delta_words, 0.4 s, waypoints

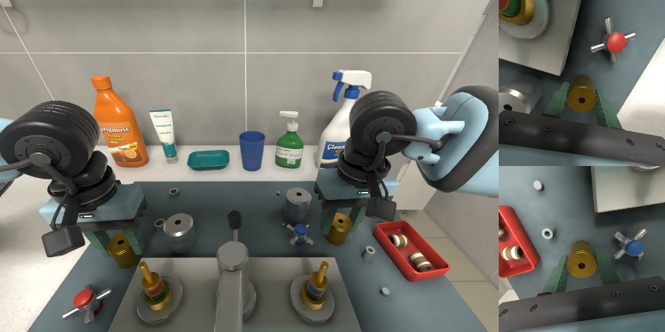R 170 318 254, 0 100 0, -100 0 -8, 41. L -216 316 207, 0 100 0, -100 0 -9, 41. Base. Camera 361, 0 58 82, 100 0 0

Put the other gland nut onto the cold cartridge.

R left 2 up 8 near 3 ccw 4 close 11 L right 1 up 7 near 1 ccw 4 close 10
